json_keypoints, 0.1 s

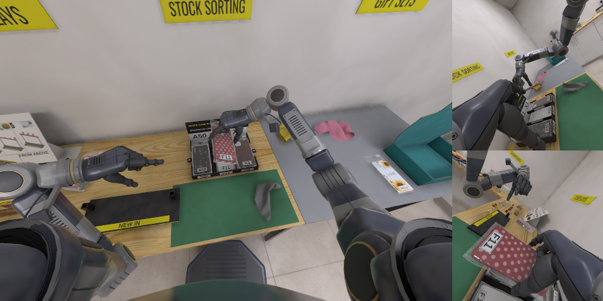R 494 12 213, -5 37 -93, -12 92 37, 60, tips 15 -5 125, 15 95 126, 6 45 63, -10 42 56, -22 42 51. L 324 233 257, 23 -49 -84, -36 76 -54, 71, tips 15 13 123, 15 -104 124, 6 -44 74, -10 -41 66, -21 -39 59. Base. Head 0 53. Camera 107 1 655, 60 0 -80, 0 -100 0
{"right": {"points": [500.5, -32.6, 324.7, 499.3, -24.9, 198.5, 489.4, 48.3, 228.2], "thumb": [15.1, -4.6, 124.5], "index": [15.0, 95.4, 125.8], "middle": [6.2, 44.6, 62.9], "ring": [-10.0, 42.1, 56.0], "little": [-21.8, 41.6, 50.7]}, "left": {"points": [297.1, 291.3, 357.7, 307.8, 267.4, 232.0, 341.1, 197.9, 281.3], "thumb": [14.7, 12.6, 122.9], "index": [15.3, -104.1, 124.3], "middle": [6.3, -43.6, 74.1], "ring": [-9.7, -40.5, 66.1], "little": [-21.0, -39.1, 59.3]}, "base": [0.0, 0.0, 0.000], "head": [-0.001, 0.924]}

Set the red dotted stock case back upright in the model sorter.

{"right": {"points": [505.3, -14.4, 318.4, 506.0, -19.2, 194.3, 496.6, 42.6, 208.4], "thumb": [15.1, 4.7, 126.3], "index": [15.3, 87.6, 127.3], "middle": [6.2, 44.6, 62.8], "ring": [-10.1, 42.3, 55.9], "little": [-21.0, 40.8, 51.5]}, "left": {"points": [291.5, 291.4, 358.7, 294.9, 284.6, 230.6, 335.6, 212.2, 267.9], "thumb": [14.7, 12.6, 123.1], "index": [15.2, -106.0, 124.0], "middle": [6.3, -43.6, 74.2], "ring": [-9.8, -40.6, 66.2], "little": [-21.7, -38.8, 59.4]}, "base": [0.0, 0.1, 0.000], "head": [0.002, 0.924]}
